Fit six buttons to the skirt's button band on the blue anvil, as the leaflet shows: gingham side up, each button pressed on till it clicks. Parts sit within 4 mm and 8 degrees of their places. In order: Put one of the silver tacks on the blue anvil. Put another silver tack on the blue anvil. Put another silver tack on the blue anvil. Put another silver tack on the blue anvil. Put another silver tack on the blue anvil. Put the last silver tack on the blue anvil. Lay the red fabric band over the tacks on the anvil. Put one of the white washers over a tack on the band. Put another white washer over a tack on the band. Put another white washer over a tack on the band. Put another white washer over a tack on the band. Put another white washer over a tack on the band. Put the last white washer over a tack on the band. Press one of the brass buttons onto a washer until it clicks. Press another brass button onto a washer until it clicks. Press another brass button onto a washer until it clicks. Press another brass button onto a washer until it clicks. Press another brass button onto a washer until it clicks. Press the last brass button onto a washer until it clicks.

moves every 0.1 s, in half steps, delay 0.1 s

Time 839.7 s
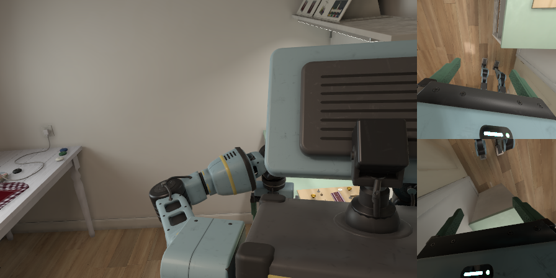C522 R598644398500600501404500527110e647539365 L538658462499600500597501474110e467616440

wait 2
B501503498
B502506497
B503509495
B504511494
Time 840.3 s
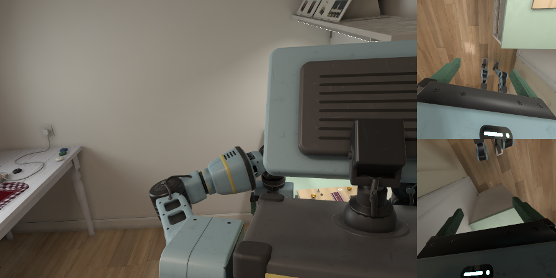C522 R596644399500600501404500528110e646539366 L537658464499600500596501473110e466616442

B505514492
B506516491
B506519489
B507521488
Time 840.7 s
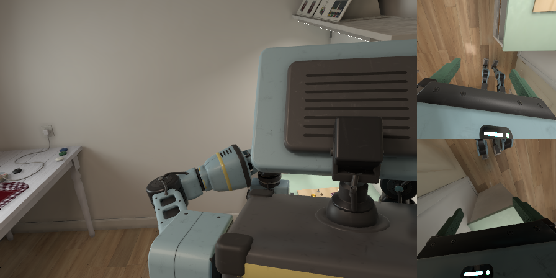C522 R591644403500600501405500531110e640539368 L535658469499600500595501470110e463616448

B508524487
B509526486
B510527484
B511529483
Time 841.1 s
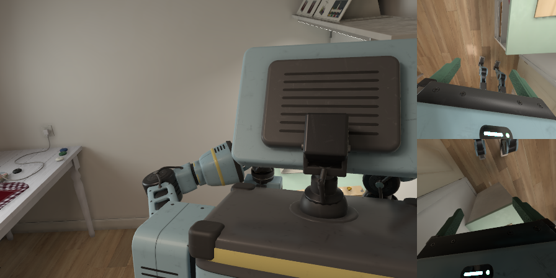C522 R584644408500600501406500535110e632539370 L530658477499600500594501466110e458616459

B511531482
B511533481
B512535480
B513536480
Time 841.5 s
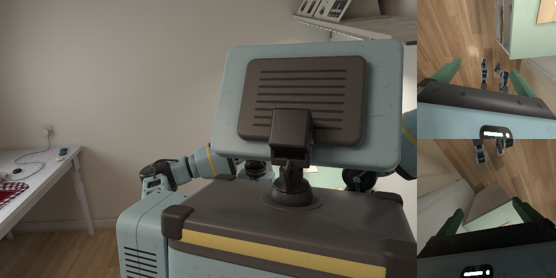C522 R575644415500600501409500541110e621539375 L526657487499600500592501460110e452616473

B513537480
B513537479
B514538478
B514539478
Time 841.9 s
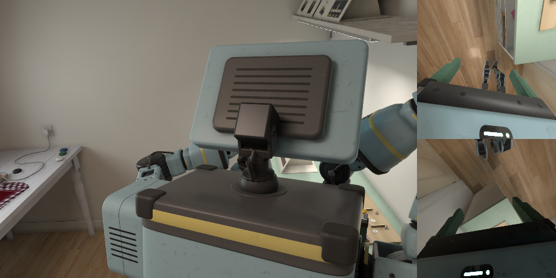C522 R567644423500600501411500546110e609539380 L522658497499600500589501455110e447616490

B514539477
B514539477
B514539478
B514539478
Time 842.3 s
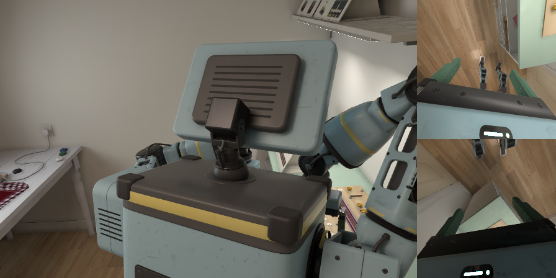C522 R558644432500600501414500552110e597539387 L518658510499600500586501449110e443616507

B514539478
B514538479
B513536479
B512535480
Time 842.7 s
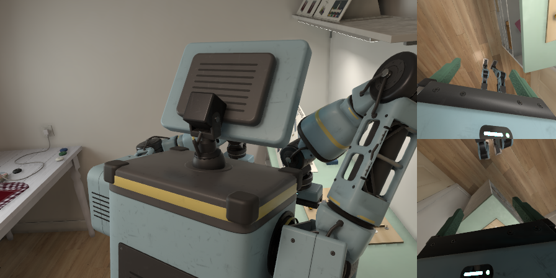C522 R549644442501600501418500557110e586539395 L515658522499600500583501444110e440616525

B512534480
B512533481
B511532482
B511531483
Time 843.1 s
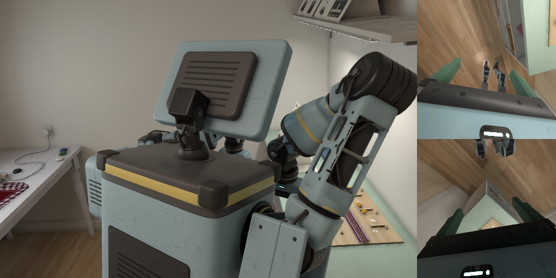C522 R542644452501600501422500562110e576539402 L513658534499600500579501438110e438616540

B510528484
B509526485
B508524487
B507521488
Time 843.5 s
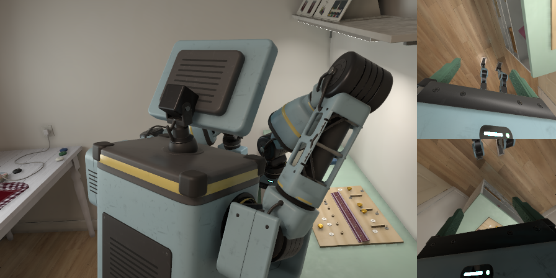C522 R538644459501600501424500565110e569539408 L512658542499600500576501435110e438616552

B507519489
B506517490
B505514492
B504511494
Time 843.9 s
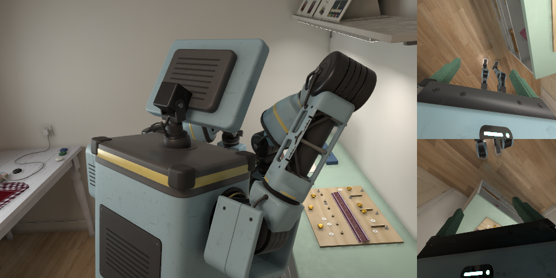C522 R535644464501600500427500568110e564539412 L512658548499600500574501433110e438616560

B503509495
B502506496
B501503498
B501502499
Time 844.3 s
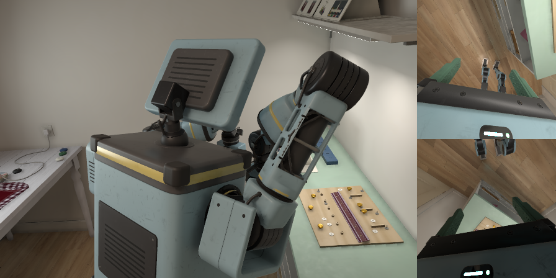C522 R534644466501600500427500569110e563539413 L511658550499600500574500432110e438616563

B505504499
B511508497
B518514495
B524519492
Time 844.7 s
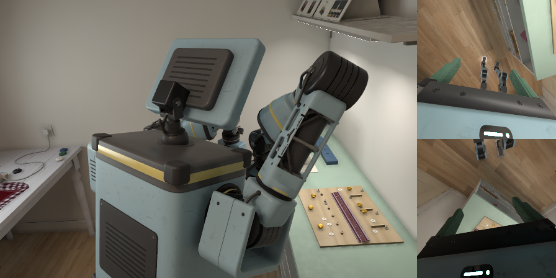C522 R535644470501600501428500569110e563539418 L513657554499600500573501432110e439616569

B529522491
B533525490
B538529488
B541531487
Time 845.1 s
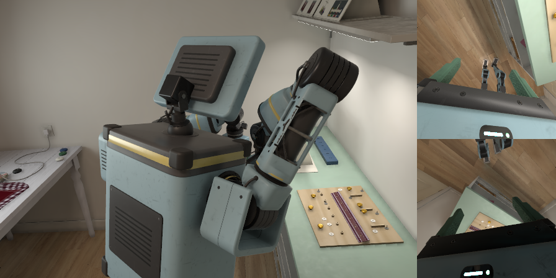C522 R538644486501600501430500571110e564539433 L519657571499600500571501429110e446616588

B544533486
B546535485
B548536485
B548536485
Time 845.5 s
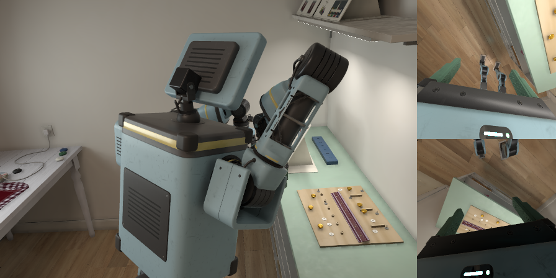C522 R543644508501600501433500575110e567539454 L528658594499600500567501426110e455616614

B548536485
B547535485
B544533486
B541531487
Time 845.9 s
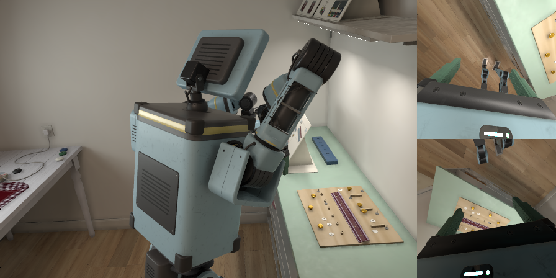C522 R550644531501600500437500577110e571539475 L538658617499600500564501423110e467616640

B538529488
B534526490
B529523491
B524519492
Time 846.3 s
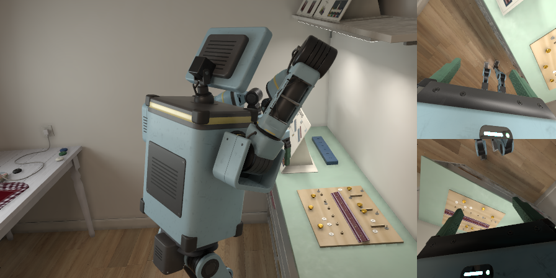C522 R555644547501600500439500579110e574539490 L546658634499600500562500421110e475616658

B519514494
B512509496
B506504498
hold
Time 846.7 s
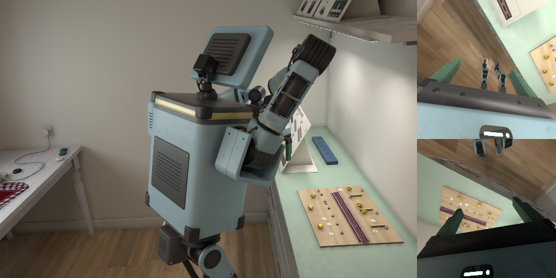C522 R557644553501600500440500580110e576539496 L550658640499600500560500420110e479616666

hold
hold
hold
hold
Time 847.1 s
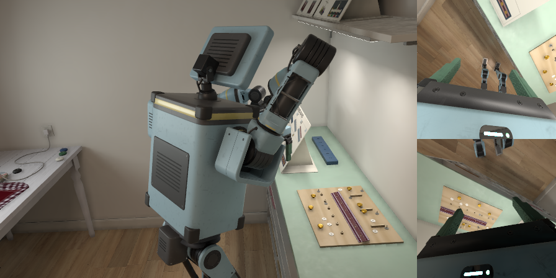C522 R557644552501600500440500580110e576539496 L549658639499600500560501420110e479616665

R500510500499500502500e549540494 L500512500499500502500e506528499
R498528499498498503500e620618490 L498530499e512574497
R501542498e652682494 L501546498499500502500e518604499
R504536501e634704501 L504536501e521600498
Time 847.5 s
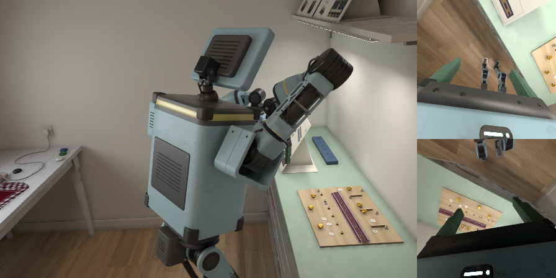C522 R556650552499600499440500580110e597562495 L549664639498600499560500420110e481630665

R502518501501500496500e596690512 L502512501501500498500e521576496
R498500499502500494500e560648517 L499494502502500497500e513538492
R498494499e526578512 L497492500e505512494
Le500498497
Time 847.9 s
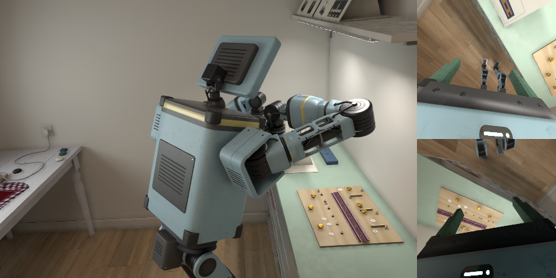C522 R557651552501600501440500580110e611593498 L550664640500600500560500420110e484640664

hold
R500502500500500500500
R504502498500502500496 L497498500
R518508493500512500500 L486482505e490484510
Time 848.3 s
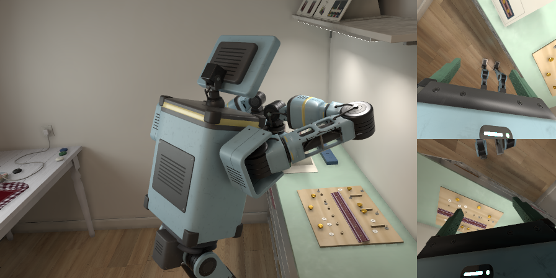C522 R557651552501600500441500581109e611593497 L549665640499600500560500420110e484640664

R535518486500524500489 L476464512e478466519
R554528478500536500500 L462444517e466450525
R569534471500546500491 L452430521e458438526
R577540467500552500500 L448424523e452430524
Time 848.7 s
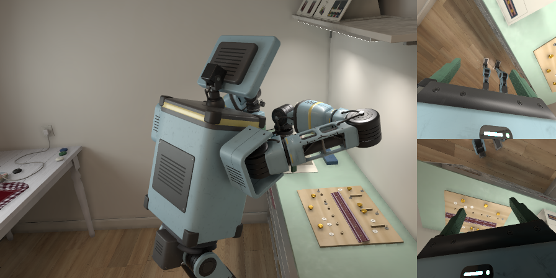C522 R569657548501600500464500593089e613598485 L542653643500600500560500420110e477630669

R581542465500554500491 L446422525e450428520
R584542465500556500500 L445420524e445428517
R585544466500556500491 L445422524e444428511
R585542466500556500500 L445420527e442426504
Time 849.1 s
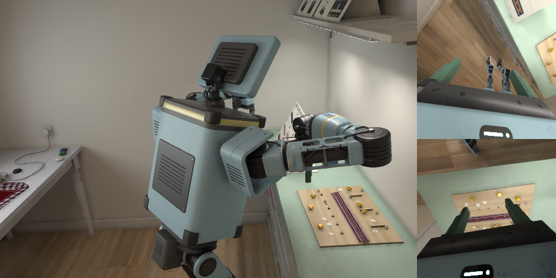C522 R587666540500600500505500600071e611606467 L530636648500600500560500420110e465614673

R584542465500556500491 L446420525e441426499
R585542466501556498500 L446420525502500501500e440426493
R585544466500556497491 L446422525e441428489
R585542466498556499500 L450426523
